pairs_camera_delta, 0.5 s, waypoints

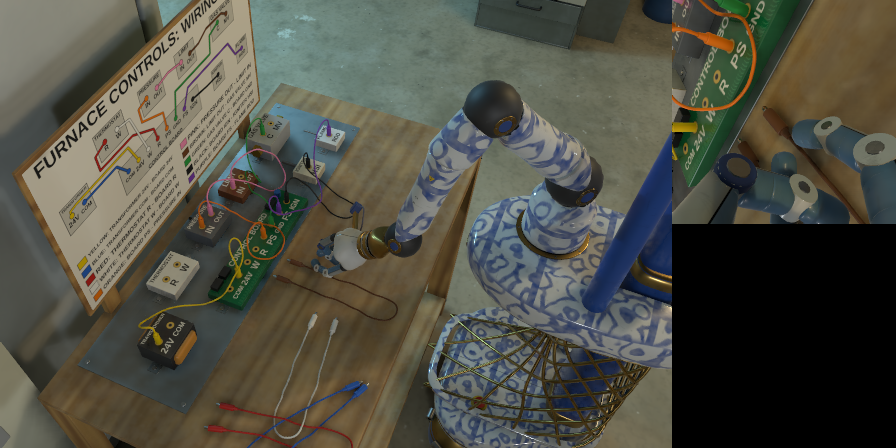R -42 70 1477, -70 16 69, 58 69 43, 23, tips 0 28 103, 14 7 146, -13 8 146. Base. Camera 2071, 1 -63 -77

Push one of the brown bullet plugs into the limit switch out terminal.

position x=-28 y=+20 z=+17 rotation rx=+0.0 ry=-0.3 rz=-0.4 grip=+1 thumb thumb_x=+0 thumb_y=+0 thumb_z=+0 index index_x=+1 index_y=+0 index_z=+0 middle middle_x=+0 middle_y=+0 middle_z=+0 | base forward=+0 left=+0 turn_left=+0.0
